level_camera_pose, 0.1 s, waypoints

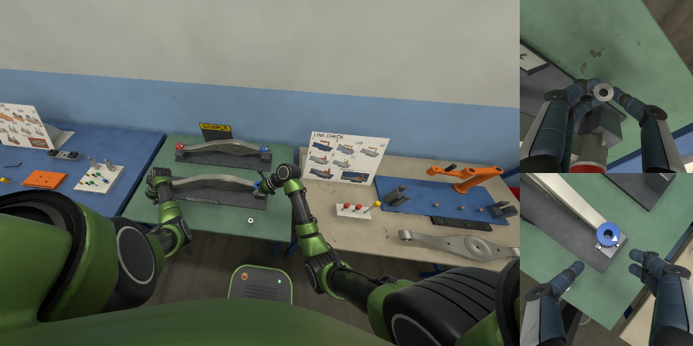R 16 768 411, -17 91 38, 83 -8 56, 64, tips 0 -41 145, 12 40 147, -12 40 146. L -522 900 398, -1 100 2, -87 0 -49, 6, tips 0 12 144, 12 -16 147, -12 -7 143. Base. Camera 956, 0 84 55, 100 0 0
R504692353483591538583492556064t500500500i500500500m500500500 L369725350499600502413500451006t500500500i500500500m500500500 B500500500

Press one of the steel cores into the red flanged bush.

R505691350480587545583491555064 L369709352487598517409495460000t500492497i500515494
